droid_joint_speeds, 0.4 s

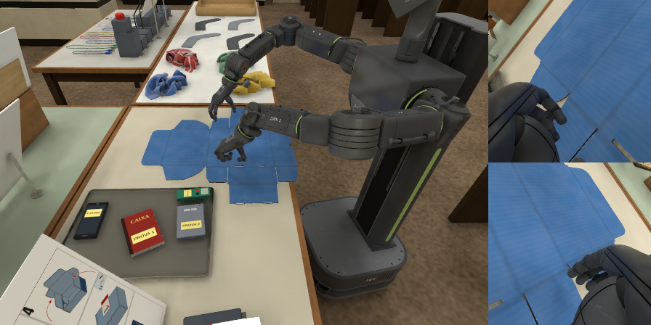R joints 106 60 -117 99 85 -50 26, 553 -285 46, -16 -2 -99, 95 26 -16, 75, tips 12 -5 104, 18 83 105, 4 83 105, -10 84 102, -24 84 88. L joints 102 19 -113 91 70 -53 60, 577 6 43, -6 6 -100, -93 35 8, 26, tips 13 -13 91, 13 -66 91, 5 -37 62, -8 -34 56, -18 -33 50. Torso joints 566. Base. Camera 689 704 642, -16 -74 -65, -98 21 1

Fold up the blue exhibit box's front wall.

[-0.17, -0.01, 0.18, 0.13, 0.42, 0.20, -1.04, 0.07, 0.000, 0.000, 0.000, 0.000, 0.000, 0.000, 0.000, 0.000, 0.000, 0.000, 0.000, 0.000, 0.000, 0.000, 0.000, 0.14, -0.12, -0.01, 1.12, -0.77, -0.81, 1.40, 0.69, 0.000, 0.000, 0.000, 0.000, 0.000, 0.000, 0.000, 0.000, 0.000, 0.000, 0.000, 0.000, 0.000, 0.000, 0.000, 0.000, 0.000, 0.000, 0.000]
